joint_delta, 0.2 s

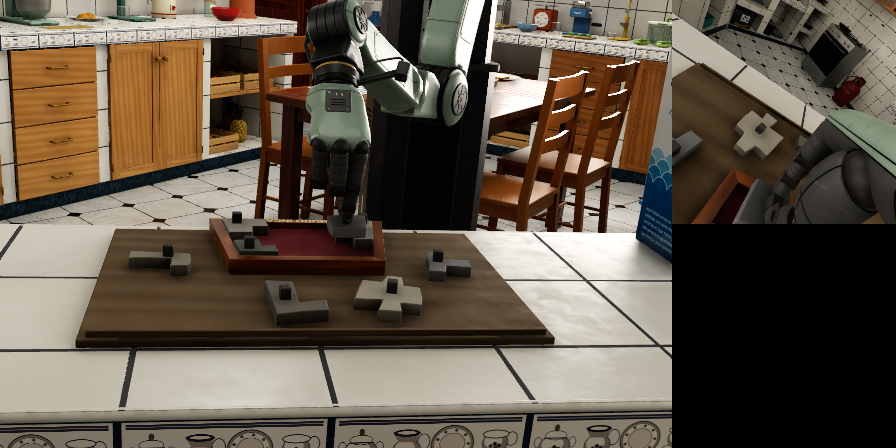R joints 46 11 108 22 -87 -31, 508 -308 1004, 1 1 -100, 99 -16 1, 1, tips 19 42 149, 21 69 151, 8 54 76, -13 52 67. Torso joints 780. Base. Camera 1538 -542 1325, -93 20 -31, 19 98 6

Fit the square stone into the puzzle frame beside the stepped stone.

R489486499498519511499t500508498i501492497m500499501r500500500 B500500500
